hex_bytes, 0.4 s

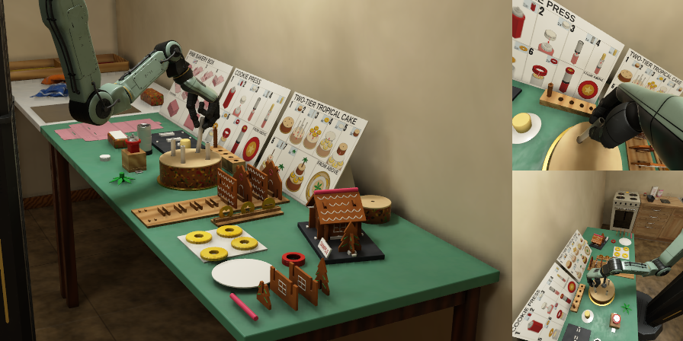R -176 681 2523, -10 99 6, 98 9 16, 5, tips 19 44 148, 31 67 150, 8 68 149, -13 51 68. Base. Camera 855, 0 32 95, 100 0 0

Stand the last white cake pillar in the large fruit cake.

7FC7D78127B77F97FBFFF800800800800800800800800800800800800800800800
